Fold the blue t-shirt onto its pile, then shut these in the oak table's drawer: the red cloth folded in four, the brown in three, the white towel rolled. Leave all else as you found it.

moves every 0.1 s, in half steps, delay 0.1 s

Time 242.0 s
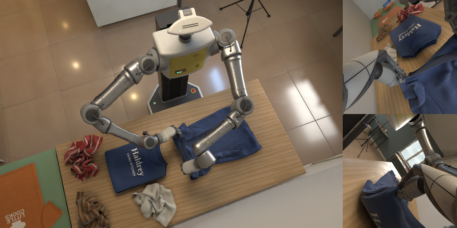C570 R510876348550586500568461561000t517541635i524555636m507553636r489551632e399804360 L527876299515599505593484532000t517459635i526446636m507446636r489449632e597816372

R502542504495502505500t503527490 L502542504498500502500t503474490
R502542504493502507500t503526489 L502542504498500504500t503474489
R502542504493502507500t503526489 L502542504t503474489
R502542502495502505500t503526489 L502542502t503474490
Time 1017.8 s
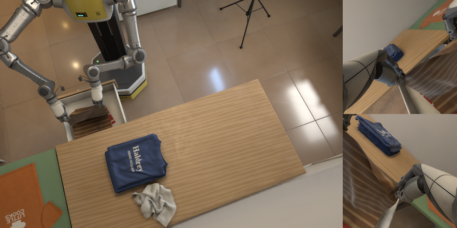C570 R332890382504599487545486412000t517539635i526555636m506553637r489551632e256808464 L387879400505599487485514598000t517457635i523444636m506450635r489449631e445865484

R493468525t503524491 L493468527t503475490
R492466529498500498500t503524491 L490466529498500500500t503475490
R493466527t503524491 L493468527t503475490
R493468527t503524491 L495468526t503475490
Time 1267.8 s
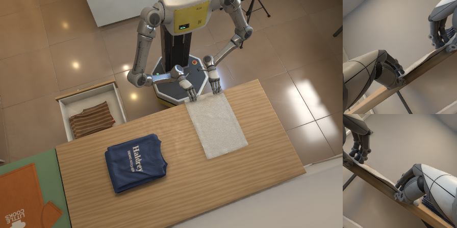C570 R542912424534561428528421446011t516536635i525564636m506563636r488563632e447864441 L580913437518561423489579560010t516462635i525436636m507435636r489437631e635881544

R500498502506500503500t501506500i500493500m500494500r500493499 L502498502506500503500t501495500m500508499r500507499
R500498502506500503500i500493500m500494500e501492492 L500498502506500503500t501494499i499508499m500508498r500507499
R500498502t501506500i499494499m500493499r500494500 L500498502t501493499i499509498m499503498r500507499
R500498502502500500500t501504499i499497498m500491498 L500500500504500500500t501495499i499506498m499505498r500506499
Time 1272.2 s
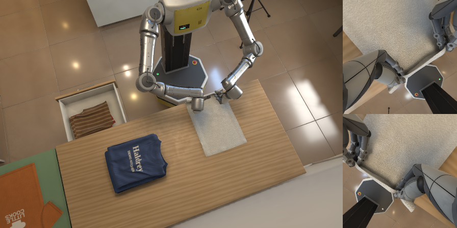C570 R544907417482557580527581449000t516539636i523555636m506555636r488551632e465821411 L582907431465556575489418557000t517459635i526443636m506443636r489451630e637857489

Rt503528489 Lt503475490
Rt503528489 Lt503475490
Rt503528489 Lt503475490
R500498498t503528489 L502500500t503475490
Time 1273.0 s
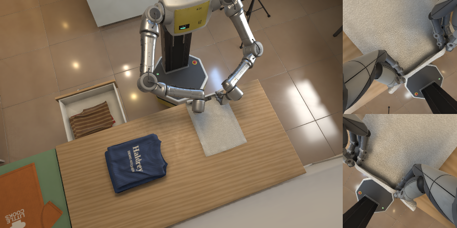C570 R545906415481556580527582449000t516539636i523555636m506555636r488551632e467821411 L583907429465556575489418557000t517459635i526443636m506443636r489451630e637856487

R503500488496500500500t503528489 L503498490498500500500t503475490
R503500492t503528489 L503500492496498500500t503475490
R503502494496500498500t503528489 L503502494494500499500t503475490
R503502494494500497500t503528489 L503502494494500497500t503475490
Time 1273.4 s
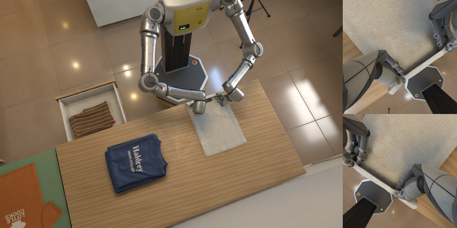C570 R546907412482558579528580447000t516539636i523555636m506555636r488551632e469821411 L584907426465558573489420559000t517459635i526443636m506443636r489451630e636855486

R501502492494500499500t503528489e508496499 L503502494496500498500t503475490
R501500494496500500500t503528489 L501502494496500500500t503475490
Rt503528489 Lt503475490
R500500500t503528489 Lt503475490
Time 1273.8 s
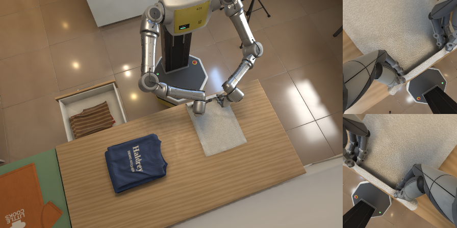C570 R546907411482561578528579445000t516539636i523555636m506555636r488551632e469820411 L584908425465561572488421561000t517459635i526443636m506443636r489451630e636855486

Rt503528489 Lt503475490
Rt503528489 Lt503475490
Rt503528489 Lt503475490
R500498502496500498500t503527490 L500498502496500498500t503476491i497513495
R498496504487500494500t502519493i500492497m500497498r500504500 L502496502487500494500t502484494i498508497m500503498r500495501
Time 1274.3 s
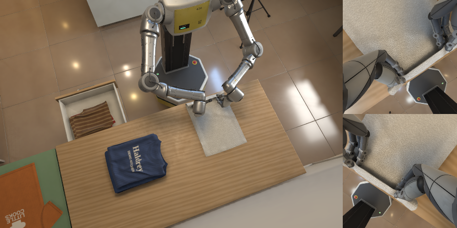C570 R546908411482561577528578445000t516539636i523555636m506555636r488551632e469820411 L584908425466561571488422561000t517459635i526443636m506443636r489451630e636855486

R498494504477500493500t501507497i502502499m500504499r500508500 L500494502479500491500t500496498i499499499m500497499r500492501
R498492504473500491500t500500498i501505499m500507499r500511500 L500494502475500491500t500502499i499495499m500494499r500487501
R499492506475500491500t500499499i501508499m500507500 L500494504473500491500t500503499i499495499r500491500
R499494506475500491500i500506498m500505500 L500494504473500493500t499504500m501496500r500493501
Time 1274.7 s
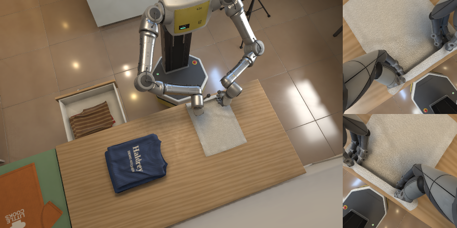C570 R546907410486574566533566432004t517540634i525560636m507560635r488560631e463818411 L585907424470574560483434573004t517459634i525439635m506439635r489441631e639856490

R498494504473500491500 L500494502475500493500i500498500
R500496504473500489500t500498500i500503500m500502500r500503500 L498496502475500491500t500503500i500498500m500498500r500496500
R498498504473500489500i500501501 L498496502473500491500
R497498506473500491500i500500501e477512507 L499498506471500490500t500501500
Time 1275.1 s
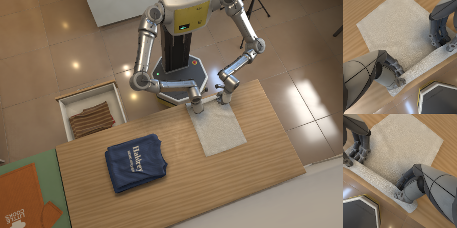C570 R546907410492587549537548421011t516538634i525565635m507564635r488564631e457819412 L585907423476586544479451585011t516463634i525436635m507436635r489436631e642859496

R499498506473500491500t500499500 L499498506471500490500
R500500504473500491500 L500500504473500491500
R498500504473500491500t500497500i500502500m500502500r500502500 L498498504473500491500t500503500i500497500m500497500r500497500
R500498504477500491500t499494500i500505500m500505500r500505500 L498498504477500491500t499505500i500495500m500494500r500495500
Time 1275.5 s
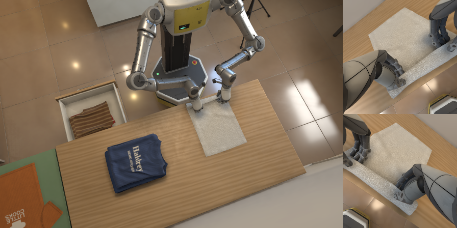C570 R546907410498596530540528413012t516537634i525565635m507565635r488566632e452823414 L585907423482595524477472593012t516464634i525435635m506435635r489434631e644862503

R500498504479500491500m500505500 L500500504479500493500i500495500e504508519
R500500502481500492500 L500500502479500493500
R500502502481500494500 L500500502481500494500
R500500502479500493500 L500500502481500494500
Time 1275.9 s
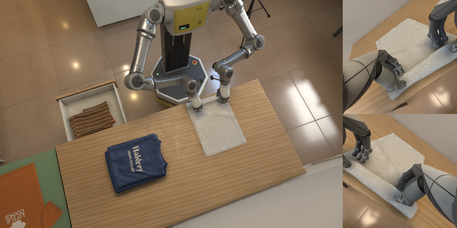C570 R547907409505599512541509409023t515531634i525570635m507570635r488570632e448830418 L585907422489599506475491597023t515469634i525430635m506429635r489429631e645865509

R500500504483500494500e495518509 L500500502483500494500
R500500502490500497500 L500498504490500497500
hold
hold
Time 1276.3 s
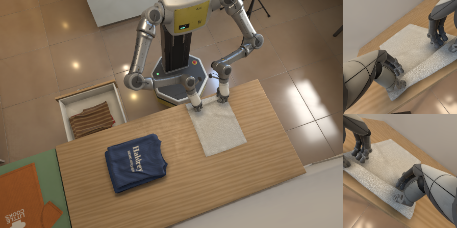C570 R547907409508600504541500409023t515531634i525570635m507570635r488570632e447832419 L585907422491600498475500597023t515469634i525430635m506429635r489429631e644867512

L500500500
hold
Ri500501500r500501500 Lt500501500i500499500r500499500
R498498504492500497500t500498500i500502500m500502500r500502500 L500498504492500497500t500503499i500498500m500499500r500498500
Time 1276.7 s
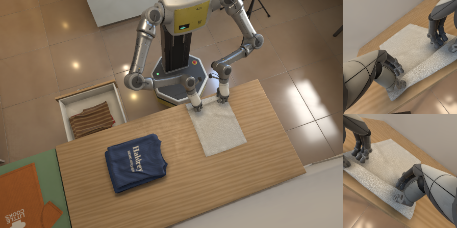C570 R547907409508600504541500409023t515531634i525570635m507570635r488570632e447832419 L585907422491600498475499597023t515469634i525430635m506429635r489429631e644867512

R497496506483500494500 L500496504483500494500t500503499
R497496508477500491500 L497496506477500491500t500502500
R499496506477500491500 L497498508475500491500m500499500
R499496506477500491500e496526514 L497498506475500493500
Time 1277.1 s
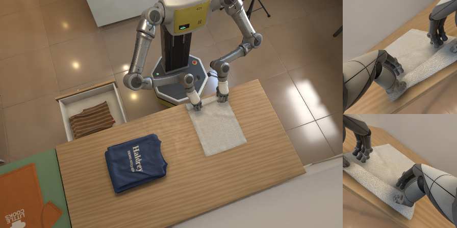C570 R547906409512599491541487410027t515529634i525572635m507572635r488572632e445837421 L585906422496599485476513596027t515472634i525428635m506428635r489427631e644869516

R498498504475500491500i500501500r500501500 L499498506477500493500t500501500i500499500m500499500r500499500
R500500500481500494500t500499500m500501500 L500500502481500494500t500501500
R502500496488500497500 L500500496488500497500m500499500e500502504
R503498492494500497500 L503500492494500497500
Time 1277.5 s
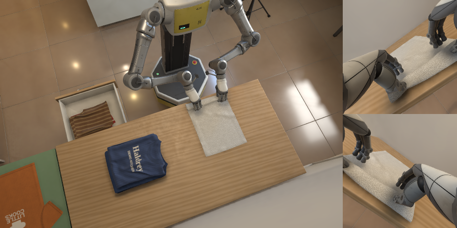C570 R547906408518595476540471413028t515529634i525573635m507573635r488573632e444842424 L585906422501596470477529593029t515472634i525427635m506427635r489427631e642873522

R503498490494500497500 L505498491494500497500
R503498492 L503498492494500497500
R503498494494500499500 L503498492494500499500
R503498492494500497500 L503498492494500499500
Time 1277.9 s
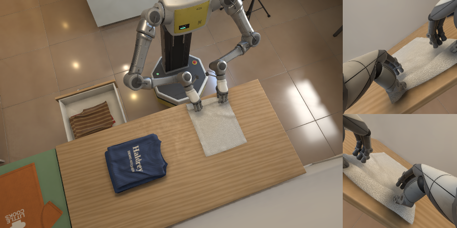C570 R548906406519594473539467414029t515528634i525573635m507573635r488573632e445843425 L586906420503594467477533592029t515473634i525427635m506427635r489426631e642873522

R503498492494500497500 L503498492494500497500t500500501
R501498492494500499500e506496497 L503498492494500497500
R503498492494500499500 L503498492494500499500
R503498490494500497500 L503500492494500499500t500499500
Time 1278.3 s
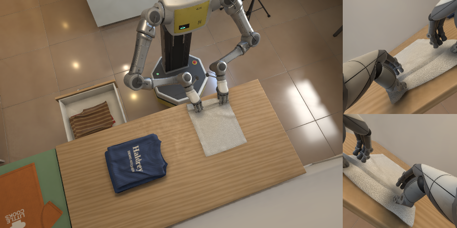C570 R548905404520593468539463416029t515528634i525573635m507573635r488573632e445843425 L587905417504593463478537590030t515473635i525427635m506427635r489426631e642873522

R503498492494500497500 L503498492494500497500
R500496496 L503498494
R500498498 L500498498498500500500
hold
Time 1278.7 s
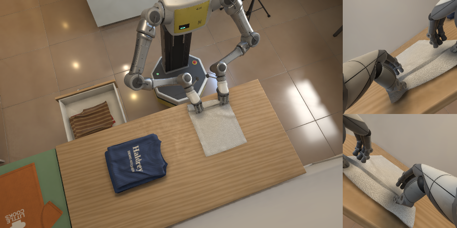C570 R549905402521592466539460417029t515528634i525573635m507573635r488573632e446844425 L588905415505592460478540589029t515472635i525427635m506427635r489426631e641873522

R500498502 Lt500499499
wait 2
R497498506 L499500506
R497498512502500500500 L497500512502500500500
R496500514504500500500 L494498515504500500500t500501500
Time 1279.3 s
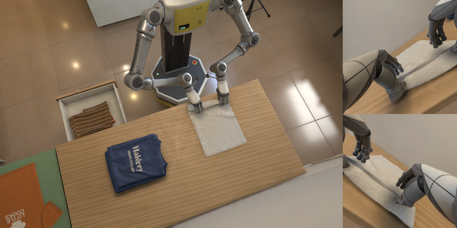C570 R549905402521592466539460417029t515528634i525573635m507573635r488573632e445844425 L587905416505592460478540589028t515471634i525427635m506427635r489426631e641873522

R494500515 L494498515504500502500
R494498515504500502500 L494498515
R496498514 L496498516504500500500
R496498514504500500500 L496500516504500500500
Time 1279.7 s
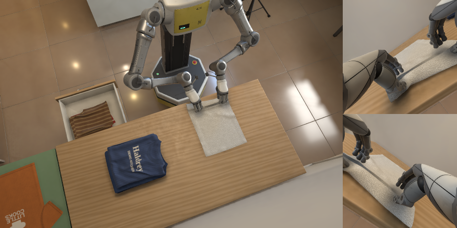C570 R548905405520593468539463416028t515528634i525573635m507573635r488573632e444844426 L586905419504593462478538590029t515472634i525427635m506427635r489426631e641874523

R496500516504500500500 L494500515504500500500e504498500
R494500515 L494498517e504498498
R494500515504500502500e502496496 L494498517504500502500
R496498516e502494496 L494498515504500502500
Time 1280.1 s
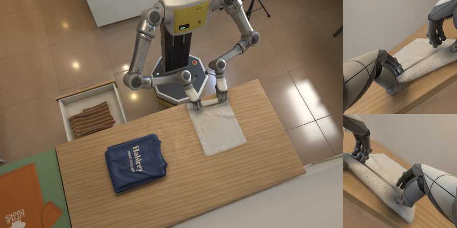C570 R547905408520593470539465415028t515528634i525573635m507573635r488573632e444844426 L585906422503594465478535591029t515472634i525427635m506427635r489426631e642874524

R496498516504500500500e500498500 L496500516504500500500
R496500516504500500500 L496500516504500500500
R494500513504500502500 L494498515
R497494510504500502500 L497494512504500502500
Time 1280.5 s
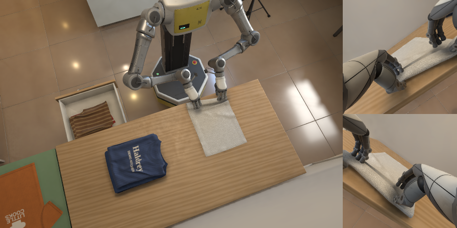C570 R546906411519594473539468414028t515528634i525573635m507573635r488573632e443844426 L584906426502595468477532592029t515472634i525427635m506427635r489426631e642874525

R499488506506500503500 L500490504508500503500
R500484502508500503500 L500484500508500503500
R500484500508500503500 L498482500508500503500
R500484500508500503500 L500484500508500501500
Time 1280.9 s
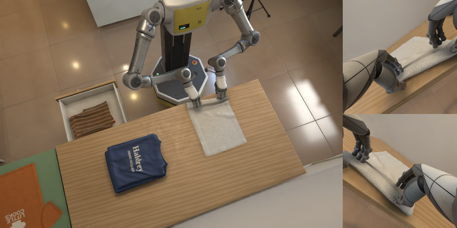C570 R546904413517596478540473413028t515528634i525573635m507573635r488573632e443842425 L584904427500596472477527593029t515472634i525427635m506427635r489426631e642873524

R500484500508500503500 L500484500508500503500
R500488502506500503500 L500488502506500503500
R500494502
hold
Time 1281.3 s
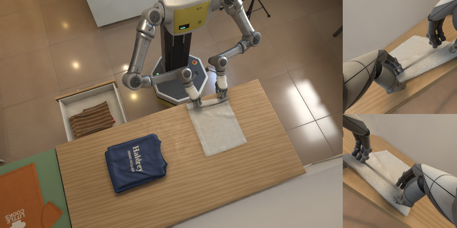C570 R545901413515597483541478411028t515528634i525573635m507573635r488573632e443839423 L584901427498597477476522595029t515472634i525427635m506427635r489426631e643872522

hold
R497500506506500501500t500498500i500503500m500502500r501503500 L502500496506500501500t499503500i500496500m500497500r500496500
R497502510510500503500t499495500i500506500m500505500r501506500e503488492 L503502492512500503500t499505500i500495500m500495500r500495500
R497502510512500503500i500505500r500505500 L503502490512500503500
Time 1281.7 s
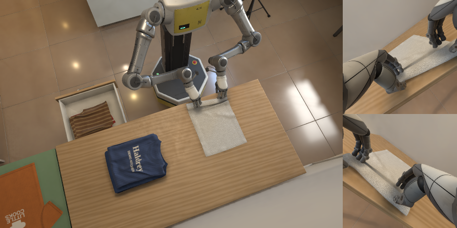C570 R545901413515598485541480411029t515528634i525573635m507573635r488574632e443839423 L584901427498598479476520595030t515472634i525426635m506426635r489426631e643871521

R497504510514500504500 L503504490512500503500
R497502512511500505500 L503502490511500505500
R497502512509500505500 L503502490512500503500
R497508508508500503500 L502508496
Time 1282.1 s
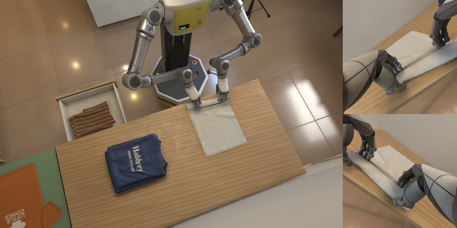C570 R544902415511599494541490409038t514524634i525578635m507578635r488579632e444837422 L584903424495599488476510596038t514477634i525422635m506422635r489422631e644870516

R498514502 L500514500502500500500
R500518502 L500516502e500500502
R500518502 L500516502e500500502
R500516502 L500516502500500502500e498502502
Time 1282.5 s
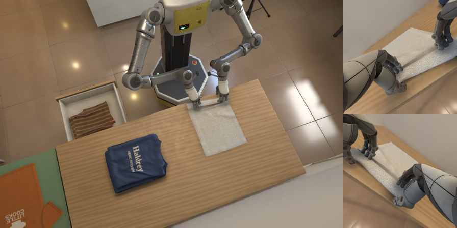C570 R544906416510599497541493409038t514523634i525578635m507578635r488579632e444838422 L585906424494599492476506597038t514477634i525422635m506422635r489421631e643869515

R500514502502500500500 L500516504
R500510504 L499510508
R497506506 L497502512
R497500506m500501500 L494500515
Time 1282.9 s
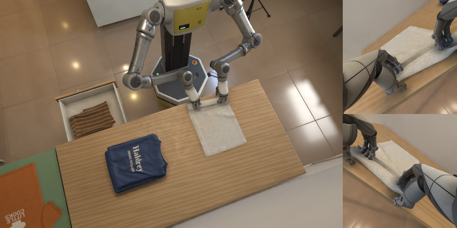C570 R544909417510599498541494409038t514523634i525578635m507578635r488578632e444839423 L585909424493599492476506597039t514477634i525422635m506421635r489421631e643870517

R497500506 L494500517
R499500506 L494500515
R499500508 L494500515
R497500508m499500501 L494500517
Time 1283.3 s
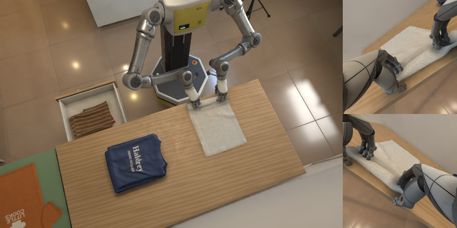C570 R544909417510599498541494409039t514523634i525579635m507579635r488579632e444840423 L583909427493599491476507597039t514477634i525422635m506421635r489421631e643871519

R497500506i499499500 L494500517
R497498506 L494500515m500501501
R499500506 L494500515
R499500506m500499500 L494500515
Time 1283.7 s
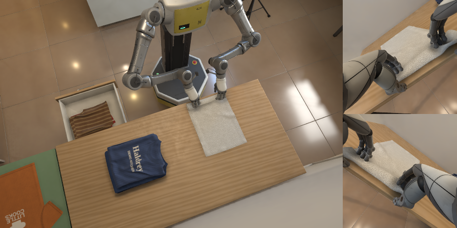C570 R543909418510599498541494409040t514523634i524578635m506579636r488579632e443840424 L582909430493599491476507597039t514477634i525422635m506421635r489421631e643872521

R497500508498500500500t500501500r500498500e502498498 L496500516t500499501i500501501r500501500
R495502511492500497500i501499500m501498499r500499500 L496502518494500497500t500497500i500502500m500502499r500504500
R494504515485500494500m501497499 L494504517487500494500t500499500i500501500m500501499r500501500e497508522
R494504519483500494500i501499500 L494506517481500494500e497510528
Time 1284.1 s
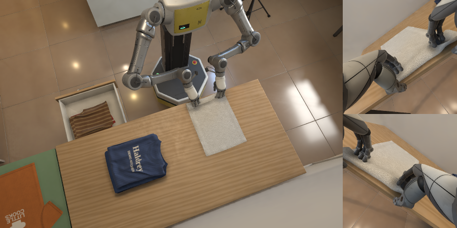C570 R543909420511599495541491409039t514524634i524578635m506579636r488578632e443841424 L581909433494599490476509597038t514476634i525422636m506422636r489422631e642873524

R496504520483500494500i500499500 L494506517481500494500i500501500r500498500
R496506518481500494500 L494506515481500494500m500501500
R494506515479500493500r500499500 L494508515481500494500t500499500i500502500r500501500
R494508513475500491500t500505499i500497499r500495500 L496508514475500491500t500497500i500502500m500501500r500504500
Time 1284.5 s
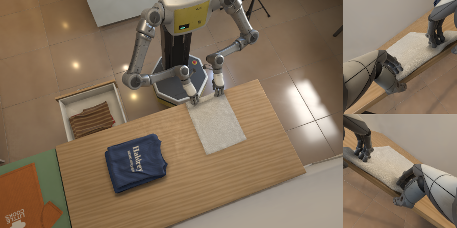C570 R542910423516597481540477412037t514524634i525578636m507577635r488578632e442847428 L580910436499597476476523594037t514476634i525422636m506422635r489422631e641876530

R497508512471500489500t500501500i500499500r500499500e501530522 L497508512471500489500t500493499i499505499m500502500r500506500
R497510510469500488500i500499500e506530521 L497510512469500488500t499500500i500502500m500500501r500501500
R497510510467500488500m499499500e505532523 L497512510467500490500i500501500m500501500r500498500e490508533
R497510510467500488500e507534525 L497512510467500490500i500499500m500501500e491508527
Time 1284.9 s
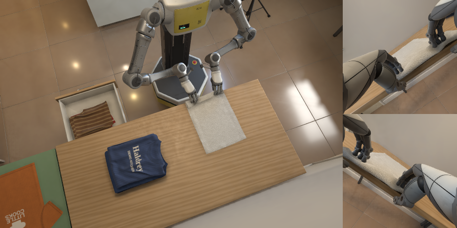C570 R541911424523590462538456418035t514526634i525577635m507577635r488576632e442854433 L580911438506590457479544587031t515471634i525425635m506423635r489426631e638879539

R497510510467500490500e509532523 L497512510467500488500e491508523
R497510510467500490500e514530522 L497512510467500488500m500502500
R497510510471500489500e514526520 L497510510471502490500
R499506506483500492500 L497506506481502494500
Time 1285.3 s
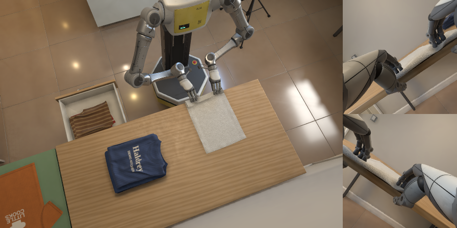C570 R541913425529576441533435432035t514525634i525577635m506576635r488577632e443861439 L579913439514576436483565574036t514475634i525423636m506423636r489423631e636881544

R500502504i499499500 Lm500502499
R500500502498500500500m501500500 Li500502500
hold
hold
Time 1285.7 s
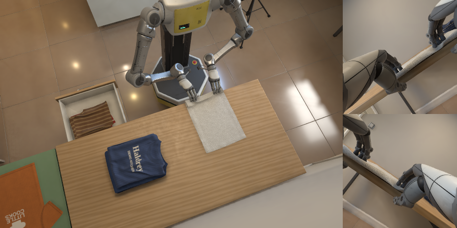C570 R541913425532569435531428438035t514525634i524576636m506576635r488577632e445863440 L579914439516569430486572568035t514475634i525423636m506423635r489423631e635881544

hold
R500492500i501500500
R500484498 Li500502499
R500482498
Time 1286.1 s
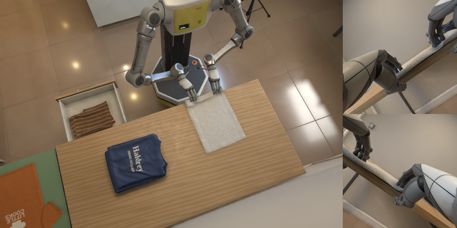C570 R541912425532569435531428438035t514525634i525576636m507576635r488577632e444863440 L579914439515569430486572568035t514475634i525423636m506423635r489423631e636881544

R500484498t500499500i500501500m499501500r500501500
R503490492 Lm500502500
R506494487502500500500
R506498485
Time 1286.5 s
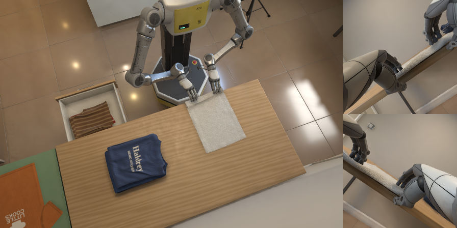C570 R542910424532570436531428437036t514524634i525577636m506577635r488578632e444862439 L579914439515569430486572568035t514475634i525424635m506424635r489423631e636881544

R504498486502500502500
R501506492 Li500502500
R500512500e506500497
R500516502
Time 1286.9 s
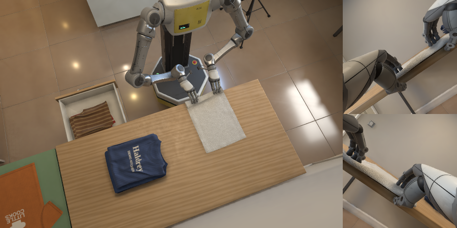C570 R542911421531571437532430436037t514524634i525577636m506577635r488578632e444861438 L579914439515569430486572568035t514475634i525424635m506424635r489423631e636881544

R500516502t500501500i500499500m500499500r500499500
R499510506t500504500i500497500r500495500
R497504510500500500500t500501500i500498500m500499500r500499500
R497504512t500505499i500496499m500497499r500496500 Li500502500
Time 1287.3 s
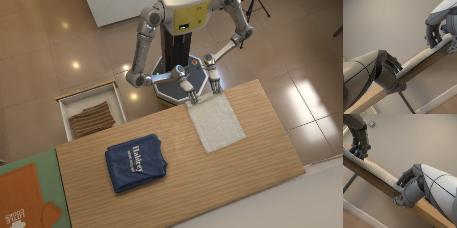C570 R542913422531570436531429437036t515526634i525577636m506581636r488575632e445862439 L579913439515569430486572568035t514475634i525424635m506424636r489423631e636881544

R497504512500500500500t500499500i500499500m501495500r500502500
R497500512498500498500m501496500
R494500513m500496500 Lm501501499
R494500513i499498499 Li500501500
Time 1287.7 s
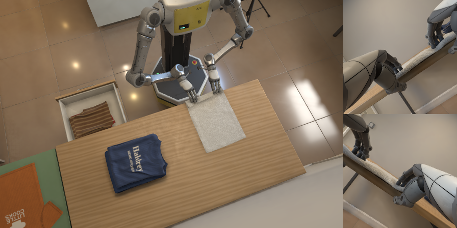C570 R542914424532569435531428438034t515526634i525577636m507577636r488576632e445863440 L579913439515569430486572568034t514475634i525424635m506424635r489423631e636881544

R497500512498500500500i499497499m500497499
hold
hold
R500498502 Lm499501500
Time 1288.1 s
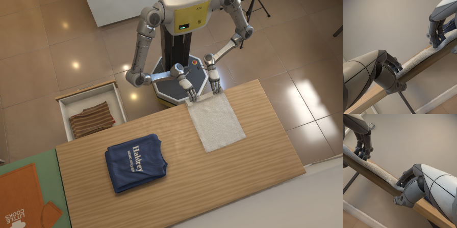C570 R541914426532569435530427438034t515526634i524576635m507575635r488577632e444864441 L579914439515569430486572568035t514475634i525424636m507424635r489423631e636881544

hold
Rt500502500i500498500m500497500r500497500 Lt500499500i500503500m499502500r500502500
R500500502492500497500t501504500i500495500m500496500r500495500 L500502502490500497500t501495500i500505500m500505500r500505500
R500502500483500494500e514508502 L500504500483500494500
R500504500479500493500t500505499i500497499m500498499r500495500 L500504500479500493500t500499500i500503499m500501500r500505500
R500504498479500493500t500501500i500498500m500498500r500499500 L500504500479500493500t500493498i499507498m500503499r500506500
